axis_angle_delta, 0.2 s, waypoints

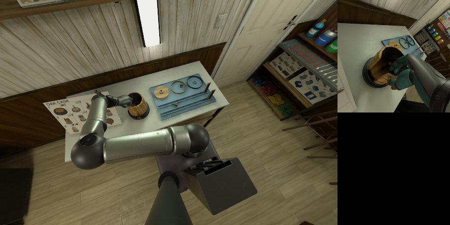R 493 279 191, 1 0 -100, 46 -89 0, 23, tips 15 28 125, 24 66 126, 6 66 125, -10 40 66, -22 39 59. Base. Camera 0 136 918, 41 -15 -90, -35 -94 0

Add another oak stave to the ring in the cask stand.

position: -1.4 -10.6 4.4; rotation: 0.00 0.01 -1.00 17.9; gripper: 2.3; thumb: 0.0 0.0 0.0; index: 0.0 0.0 0.0; middle: 0.1 0.1 0.0; ring: 0.0 0.0 0.0; little: 0.0 0.0 0.0
base: 0.0 0.0 0.0
